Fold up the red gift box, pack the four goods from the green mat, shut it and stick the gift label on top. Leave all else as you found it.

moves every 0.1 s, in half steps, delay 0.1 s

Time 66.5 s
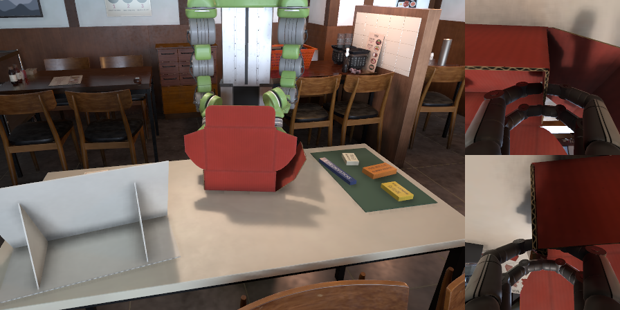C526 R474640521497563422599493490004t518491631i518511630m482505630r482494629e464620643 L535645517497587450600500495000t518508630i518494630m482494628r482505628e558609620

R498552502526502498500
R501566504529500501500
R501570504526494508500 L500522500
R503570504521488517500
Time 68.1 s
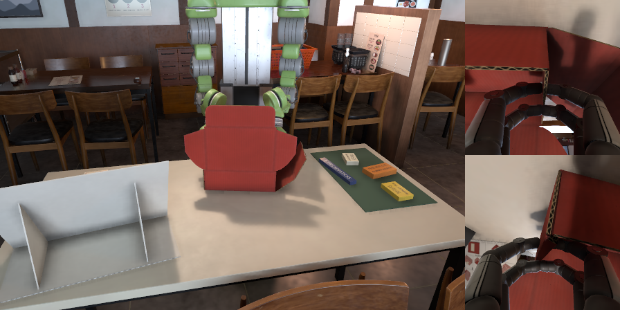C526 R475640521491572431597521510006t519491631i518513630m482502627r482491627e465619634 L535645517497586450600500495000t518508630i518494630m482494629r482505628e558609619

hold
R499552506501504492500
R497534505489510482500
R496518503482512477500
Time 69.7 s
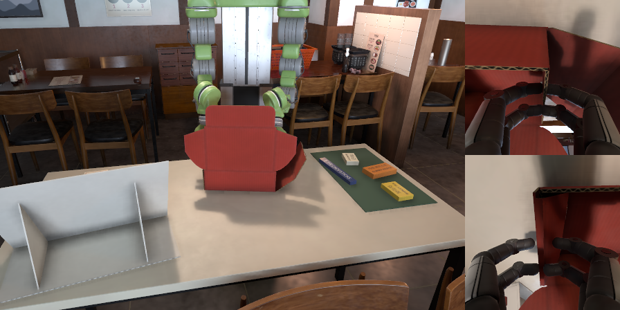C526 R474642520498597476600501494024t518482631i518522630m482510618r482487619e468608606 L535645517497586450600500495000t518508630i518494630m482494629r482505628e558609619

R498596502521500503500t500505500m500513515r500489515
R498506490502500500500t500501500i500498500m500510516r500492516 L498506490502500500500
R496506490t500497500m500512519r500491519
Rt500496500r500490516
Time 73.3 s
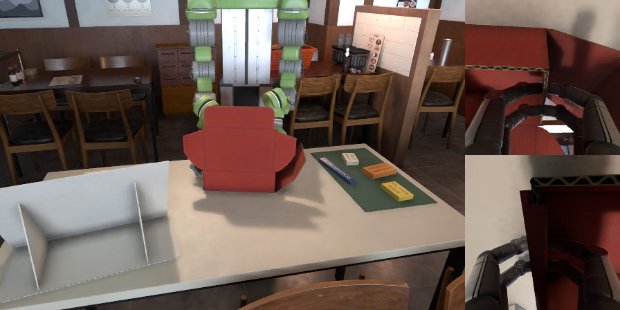C526 R474654519498598482600500493005t518489628i518510626m482510627r482488628e468611605 L535645516497586450600500495000t519508630i518494630m482494629r482505628e557610619

Ri500488492 L501516504
hold
R498502500
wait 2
R498506500501500506500 L501518504504500499500
R498510502502500514500 L501518504508500499500
R499514504501498516500 L498520502510500500500
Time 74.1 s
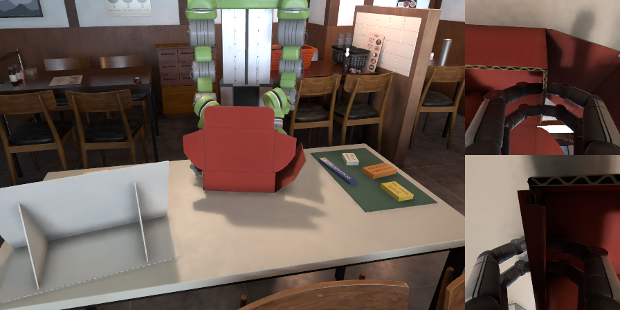C526 R474654519496598482600503493005t518489628i518510625m482510627r482488628e468611605 L535645516498587450600500495000t519508630i518494630m482494629r482505628e557610619

R499518504501498516500 L498520502510500500500
R497522507503500516500i500487492m500490496r500516490 L500522502510500500500
R497526507505500517500 L500522502512500498500
R497528509505498517500 L500524502512500498500
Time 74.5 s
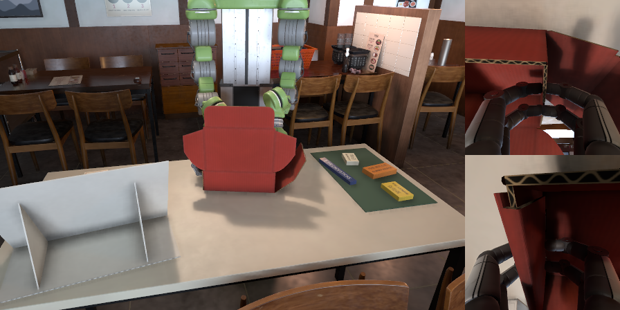C526 R474655519485597482599514492005t518489628i518510624m482510626r482488628e470610604 L535645516497589454600500495000t519508630i518494630m482494628r482505628e557609616

R497532509503498516500t500508495i500489497m500488494 L500526502512500500500
R497532509504498510500
hold
hold
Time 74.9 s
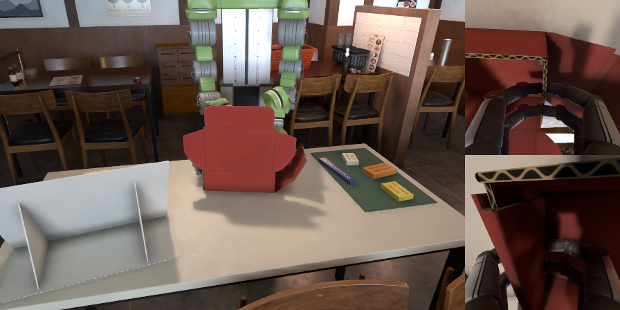C526 R474655519477596483597522492006t518488627i518510623m482509624r482487628e472610603 L535645516497590457600500495000t519508630i518494630m482494628r482505627e556608614

R495534509503498495500
R495538509502498488500
R493542509500498486500
R493544509501498484500
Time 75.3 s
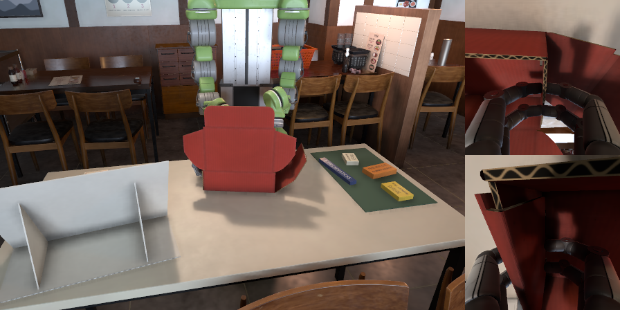C526 R474656519483597482598516492006t518488627i518510623m482509624r482487627e471610604 L535645516497590457600500495000t519508630i518494630m482494628r482505627e556608614

R493542509501498484500
R493538507500498486500
R493538507502498498500
R493538507504498510500
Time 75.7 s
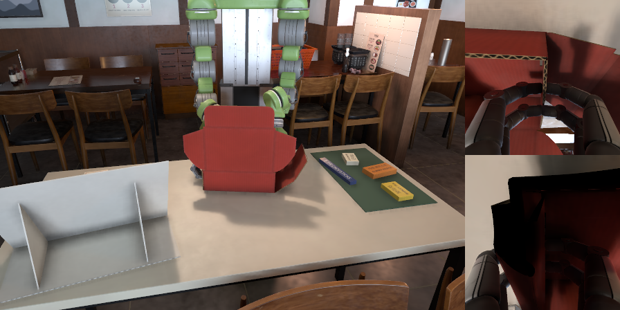C526 R474658519494598480600504492005t518489627i518511624m482510626r482488627e468612606 L535645516497591458600500495000t519508630i518494630m482494628r482505627e556608614

R493538509505498515500 L500524500
R493540509503498518500
hold
hold
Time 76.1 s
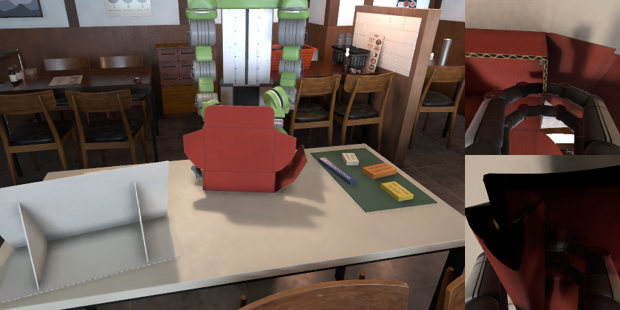C526 R474657520488597481599511492005t519489627i518510624m482510626r482488628e469612605 L535645516497591458600500495000t519508630i518494630m482494628r482505627e556608614

hold
R493544509501498508500
R493548509499498504500
R493552509499498504500
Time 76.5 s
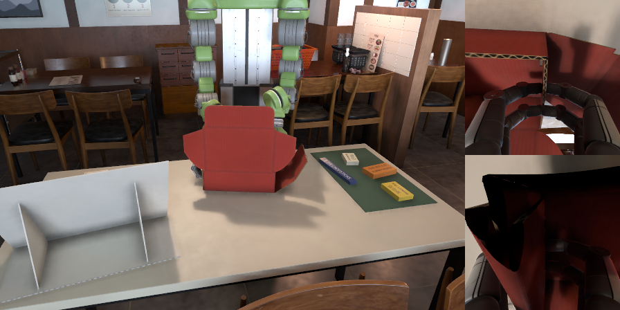C526 R474657520489597480599509492005t519489627i518510623m482510626r482488628e469612605 L535645516497591458600500495000t519508630i518494630m482494628r482505628e556608614

R493554509499498504500
R493556509499498504500
R493558509498498502500
hold
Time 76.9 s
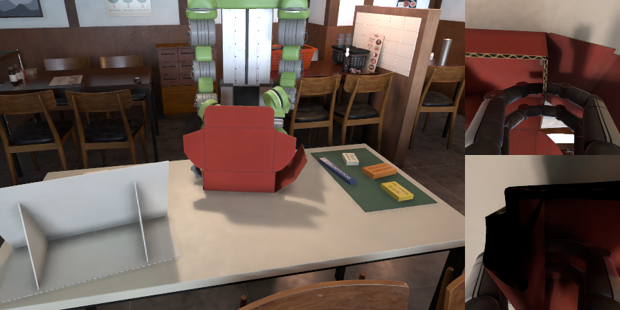C526 R474658519492597477599507492005t518489627i518510623m482510626r482488627e469613607 L535645516497591458600500495000t519508630i518494630m482494628r482505628e556608613

R494558511
hold
hold
R495536507505498505500
R496516503507498505500t500506497i500492498m500490495r500512493
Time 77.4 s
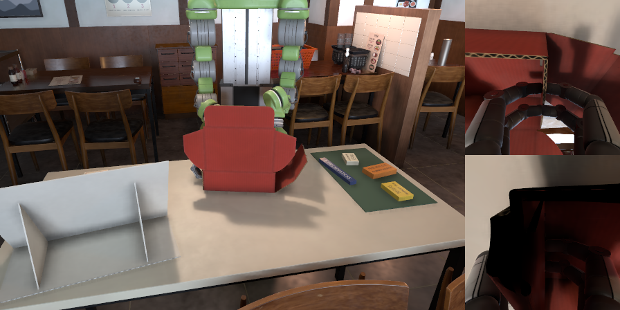C526 R474658519493597477600505492005t518489627i518510623m482510626r482488627e468613608 L535645516497591458600500495000t519508630i518494630m482494628r482505628e556608613

R496506503507498503500t500502499i500497499m500496498r500504498
R498500500505500503500t500499500i500500499m500499500r500500501
R500494498503500504500t500498499i500501498m500501500r500499500
R500488498502500502500t500497499i500502498m500502500r500498500
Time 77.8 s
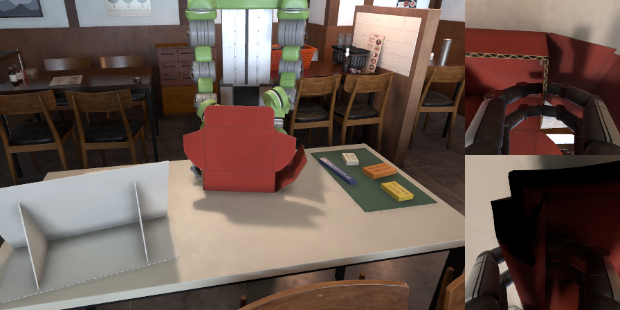C526 R474657520492598482600507493007t519488627i518511624m482511627r482488628e469612605 L535645516497591458600500495000t519508630i518494630m482494628r482505627e556608614

R502482498t500497500i500503499m500502500r500497500
R502480498502500498500t500497500i500504500m500503500r500497500
R502474498501498494500i500502500
R500468498501500492500t500497501i500503503m500504501r500497501
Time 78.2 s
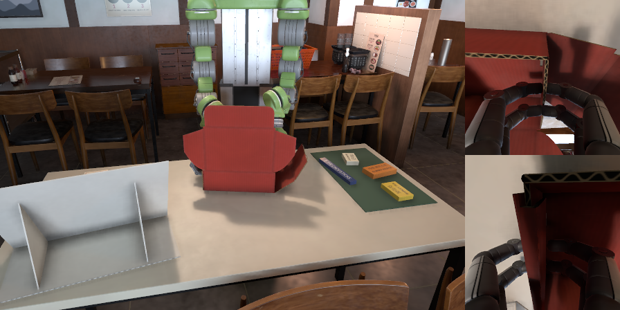C526 R474653520493598483600506493014t519485627i518515623m482513627r482485628e469611604 L535645516497591458600500495000t519508630i518494630m482494628r482505627e556608614

R500464498499500494500t500497503i500503506m500505503r500497502
R500468498499500494500t500497503i500503506m500505503r500497502
R502480498t500498502i500503504
Ri500502502r500498501
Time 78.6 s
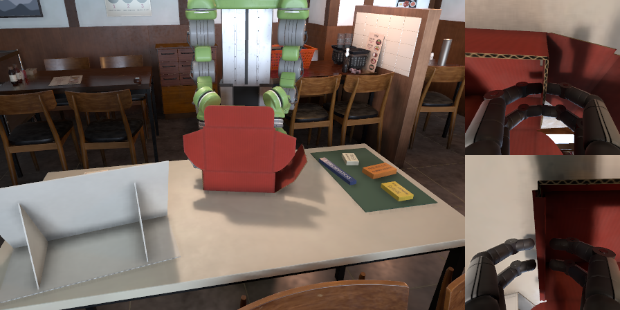C526 R474646519498598482600501493021t519481629i518518629m482518629r482482630e468609603 L535645516497591458600500495000t519508630i518494630m482494628r482505627e556608614

Rt500499501m500501501
Ri500501501m500501501
hold
R500502500
R500484500502500500500
R500454498506500499500
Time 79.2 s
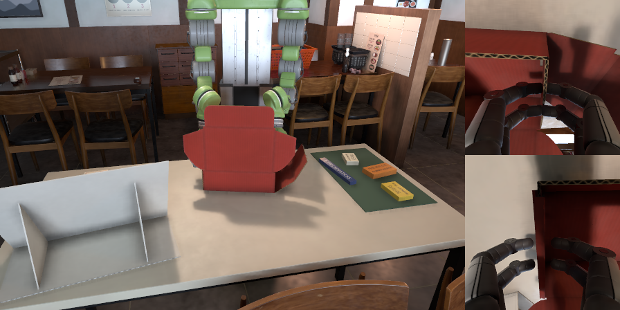C526 R474645520498598483600501493023t519480631i518520630m482520631r482480630e468608603 L535645516497591458600500495000t519508630i518494630m482494628r482505627e556608614

R502440498510500498500
R506452497514500500500
R516474497512500500500
R530490495
